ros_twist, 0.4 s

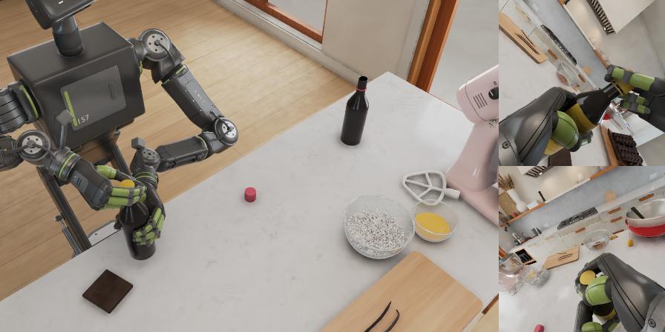R 476 -93 266, 27 82 -51, 95 -32 -1, 0, tips 18 45 121, 22 54 123, 6 50 122, -10 45 59, -21 39 54. L 480 -141 165, 35 -94 -1, -94 -35 0, 35, tips 15 -20 123, 20 -71 124, 4 -68 125, -13 -72 120, -27 -84 109. Camera 1150 -375 1044, -53 46 -71, 65 76 1

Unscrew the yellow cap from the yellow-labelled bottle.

right_twist: {linear: {x: -0.019, y: -0.005, z: 0.005}, angular: {x: 0.01, y: 0.00, z: 0.86}}
right_gripper: {position: 0.000}
right_thumb: {thumb_x: -0.007, thumb_y: -0.006, thumb_z: 0.007}
right_index: {index_x: -0.001, index_y: 0.000, index_z: 0.000}
right_middle: {middle_x: 0.002, middle_y: 0.004, middle_z: 0.005}
right_ring: {ring_x: 0.000, ring_y: -0.001, ring_z: -0.006}
right_little: {little_x: -0.001, little_y: 0.003, little_z: -0.006}
left_twist: {linear: {x: -0.001, y: 0.000, z: 0.000}, angular: {x: 0.00, y: 0.00, z: 0.00}}
left_gripper: {position: 0.019}
left_thumb: {thumb_x: 0.000, thumb_y: 0.000, thumb_z: 0.000}
left_index: {index_x: -0.001, index_y: -0.003, index_z: 0.002}
left_middle: {middle_x: 0.000, middle_y: 0.000, middle_z: 0.000}
left_ring: {ring_x: 0.000, ring_y: 0.000, ring_z: 0.000}
left_little: {little_x: -0.001, little_y: 0.003, little_z: 0.000}
